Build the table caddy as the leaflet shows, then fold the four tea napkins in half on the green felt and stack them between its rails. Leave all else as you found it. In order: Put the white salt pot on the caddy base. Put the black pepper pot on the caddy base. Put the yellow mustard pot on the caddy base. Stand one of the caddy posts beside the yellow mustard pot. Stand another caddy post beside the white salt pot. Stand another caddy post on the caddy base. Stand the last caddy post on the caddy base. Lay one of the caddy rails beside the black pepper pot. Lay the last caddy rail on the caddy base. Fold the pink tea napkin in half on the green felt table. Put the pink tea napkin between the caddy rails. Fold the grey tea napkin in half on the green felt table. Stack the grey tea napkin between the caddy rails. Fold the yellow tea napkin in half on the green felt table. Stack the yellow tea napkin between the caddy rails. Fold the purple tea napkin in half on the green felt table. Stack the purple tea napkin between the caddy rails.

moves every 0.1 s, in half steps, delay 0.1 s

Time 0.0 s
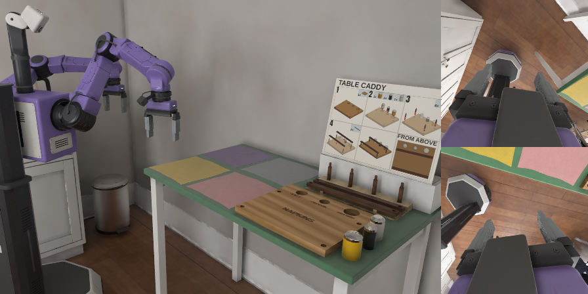C517 R451588562500600500591500459094e394515621 L371596709500600500591500459094e287541702

hold
R500496500 L500496500
R500488500e500488500 L500488500e500488500
R500476500e500476500 L500476500e500476500
R500462500e500460500 L498462500e500460500
R498450500e498452500 L498450500e500452500
R498438500e496446498 L498436500e500444498
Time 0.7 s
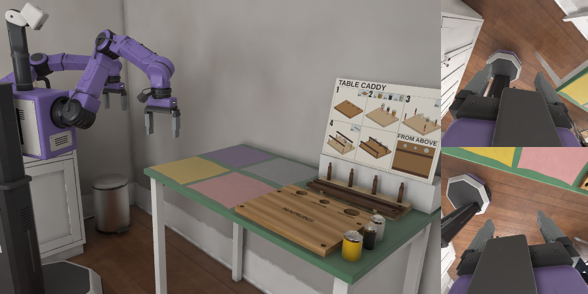C517 R451585562500600500591500459094e394512621 L371592709500600500591500459094e287538702

R498436500e496446500 L500436500e500444498
R500442500e498446500 L500442500e500446498
R500446500e500448500 L500448500e500448500
R500448500e500448500 L500450500e500448500
R500448500e500448500 L500448500e500448500
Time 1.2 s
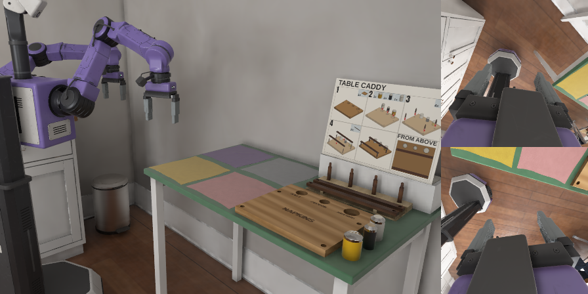C517 R451572562500600500591500459094e394500621 L370579709500600500591500459094e287526701

R500450500e502448500 L500450500e500448500
R500450500e502448500 L500448500e500448500
R500450500e502448500 L500450500e500448500
R500448500e500448500 L500448500e500448500
R500446500e500448500 L500446500e500448500
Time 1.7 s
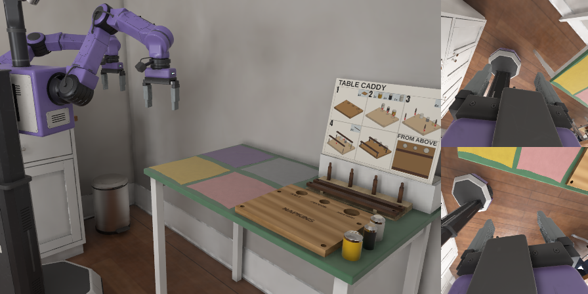C517 R451561562500600500591500459094e394488621 L371568709500600500591500459094e287515701

R498444500e498448500 L498446500e500448500
R498448500e500448500 L498450500e500450500
R498450500e500448500 L498452500e500450500
R500450500e502448500 L500450500e500450500
R500452500e502448500 L500452500e500450502
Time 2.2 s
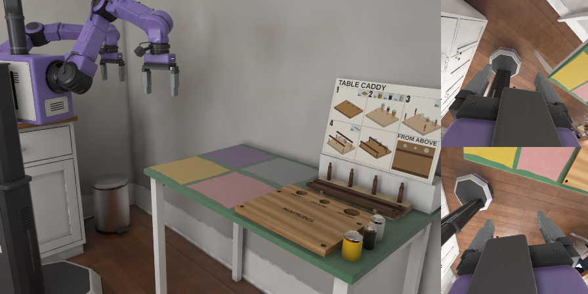C517 R451549562500600500591500459094e394477621 L370557709500600500591500459094e287503701

R500460500e506450502 L500460500e500452504
R500474500e504464502 L500474500e500466504
L500486500
hold
hold
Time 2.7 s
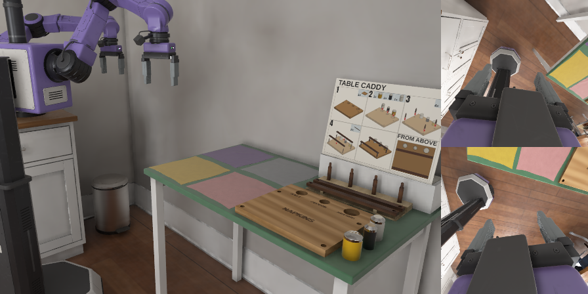C517 R451542562500600500591500459094e395468621 L371549709500600500591500459094e287495702

hold
R496504500500500502500
R492514504500500508500
R487532511499500518500e514506497
R481548519499500526500e522508495
